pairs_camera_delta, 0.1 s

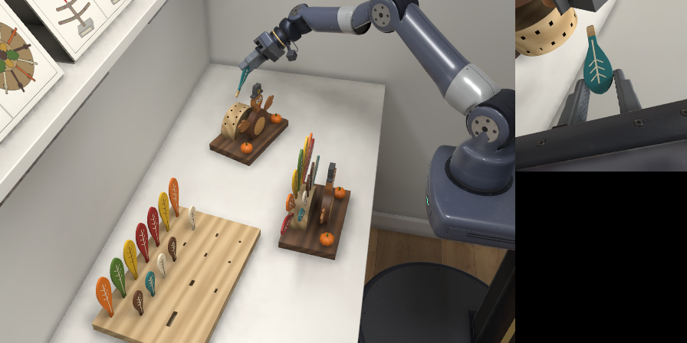R -36 -319 1634, -76 60 25, -38 -9 -92, 33. Base. Camera 1096, 0 -74 -68

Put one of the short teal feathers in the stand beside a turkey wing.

position x=+24 y=-7 z=+48 rotation rx=-2.5 ry=-0.6 rz=+1.4 grip=-11 | base forward=+0 left=+0 turn_left=+0.0
